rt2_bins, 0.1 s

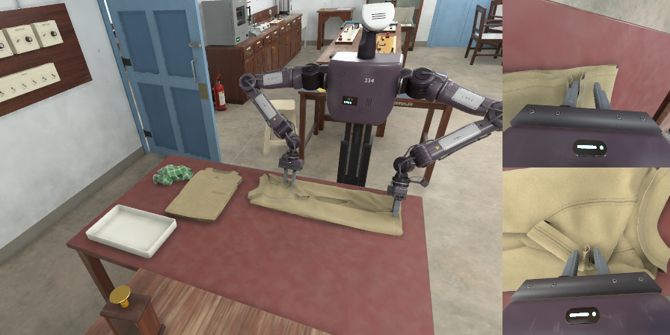R 300 -259 41, 34 1 -94, 1 -100 -1, 28. L 354 227 35, 44 1 -90, 90 4 44, 28. Base. Camera 1441 124 932, -74 -38 -55, -41 91 -7

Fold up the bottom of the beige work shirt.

0 125 128 139 128 128 128 185 124 128 138 128 128 128 189 128 128 128
